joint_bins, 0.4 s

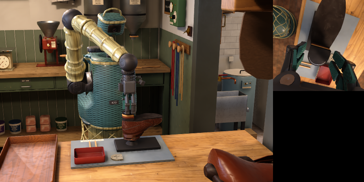R joints 149 5 30 91 -21 -64 126, 751 -11 1071, 0 0 -100, 100 -4 0, 73. Torso joints 504. Camera 2426 -344 1629, -94 21 -26, 22 98 0

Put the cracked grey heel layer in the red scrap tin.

130 128 128 126 129 124 127 165 128
